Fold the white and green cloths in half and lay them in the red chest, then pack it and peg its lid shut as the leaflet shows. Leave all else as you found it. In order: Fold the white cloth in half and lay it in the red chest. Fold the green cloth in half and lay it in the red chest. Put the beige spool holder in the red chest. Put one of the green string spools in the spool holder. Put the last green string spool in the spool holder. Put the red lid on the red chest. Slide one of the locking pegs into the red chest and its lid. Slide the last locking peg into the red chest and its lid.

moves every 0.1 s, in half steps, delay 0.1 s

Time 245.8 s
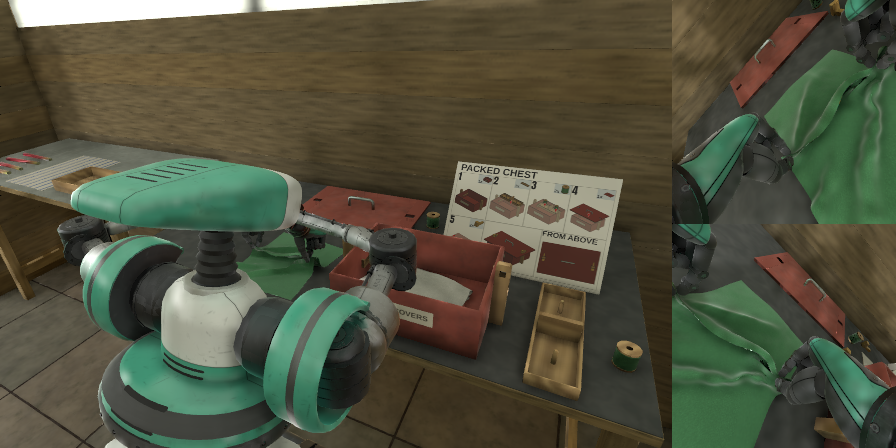C528 R468659504500600499538501593000t516542623i516559624m506544565r490542558l478541552e519610420 L424659529500600499433499426000t515461623i516446624m507456566r490458558l479459553e341611459

R500466500 L500466500
R500474500 L500474500
R500484500 L500484500
L500492500
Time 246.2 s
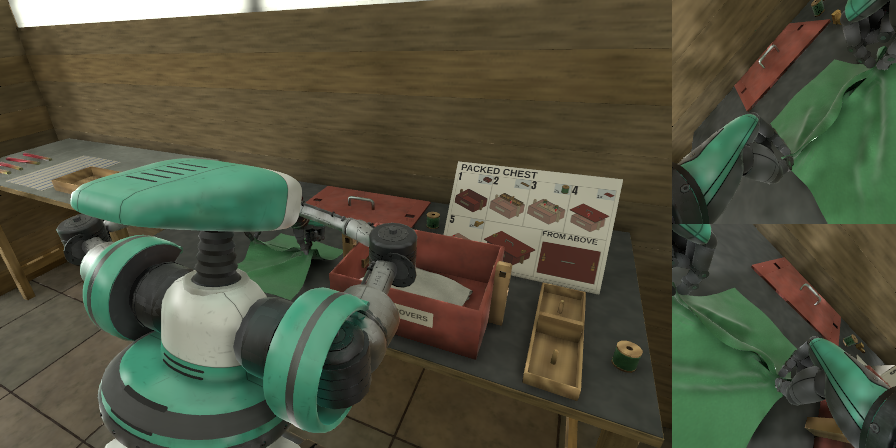C528 R468653504500600499538501593000t516542623i516559624m506544565r490542558l478541552e519608420 L424653529499600499433499426000t515461623i516446624m507456566r490458558l479459553e341610460

R500496500
hold
hold
hold
R500470500e499480498 L500470500
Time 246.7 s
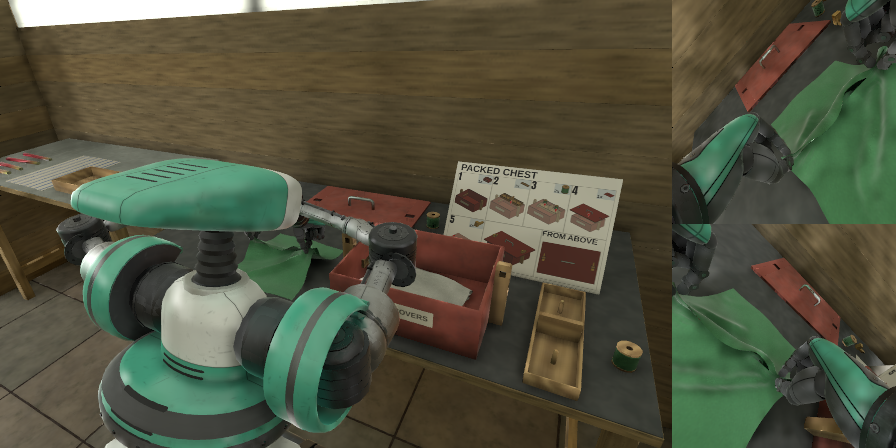C528 R468653504500600499538501593000t516542623i516559624m506544565r490542558l478541552e518607420 L424652529499600498433498426000t515461623i516446624m507456566r490458558l479459553e342610460

R502438499 L500438500
R500416497 L499416498
R498412494 L499414496
R494406489502500499500 L497408492502500499500e504478505
